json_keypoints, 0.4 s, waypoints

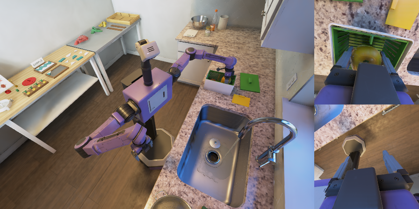R 324 -334 1160, 0 0 -100, 0 -100 0, 94. L 368 669 1005, 13 3 -99, 27 -96 1, 77. Base. Camera 639 -480 1945, -48 43 -76, 73 68 -7
{"right": {"points": [323.6, -334.4, 1279.6, 323.6, -277.3, 1159.7, 323.6, -391.3, 1159.6]}, "left": {"points": [351.8, 665.7, 1123.5, 381.3, 622.6, 1005.0, 354.6, 716.2, 1004.2]}, "base": [0.0, 0.0, 0.000]}

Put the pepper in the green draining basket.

{"right": {"points": [323.5, -334.9, 1279.5, 323.5, -277.8, 1159.5, 323.5, -391.8, 1159.4]}, "left": {"points": [351.8, 665.3, 1100.0, 383.7, 614.7, 981.4, 352.5, 724.3, 981.0]}}
